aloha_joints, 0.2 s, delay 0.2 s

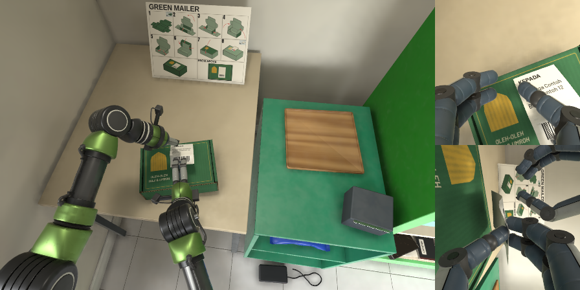R joints -19 6 95 -10 -62 15, 683 -63 145, 98 10 -18, 18 2 98, 0, tips 0 -6 145, 12 6 146, -12 5 147. L joints -14 43 58 36 -82 74, 766 -9 166, 45 -5 -89, -34 -93 -13, 23, tips 0 21 145, 12 -20 146, -12 -20 146. Torso joints 596. Base. Camera 339 -190 859, 49 1 -87, -4 -100 -4
[-0.249, 0.742, 1.015, 0.630, -1.436, 1.286, 0.19, 0.000, 0.021, 0.145, 0.012, -0.020, 0.146, -0.012, -0.020, 0.146, -0.333, 0.099, 1.660, -0.168, -1.088, 0.257, 0.00, 0.000, -0.006, 0.145, 0.012, 0.006, 0.146, -0.012, 0.005, 0.147, 0.596, 0.000, 0.000, 0.000]

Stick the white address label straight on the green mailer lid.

[-0.342, 0.780, 0.845, 0.570, -1.226, 1.485, 0.19, 0.000, 0.021, 0.145, 0.012, -0.019, 0.147, -0.012, -0.020, 0.147, -0.324, 0.147, 1.624, -0.125, -1.246, 0.227, 0.00, 0.000, 0.008, 0.137, 0.012, -0.005, 0.140, -0.012, -0.009, 0.140, 0.596, 0.000, 0.000, 0.000]
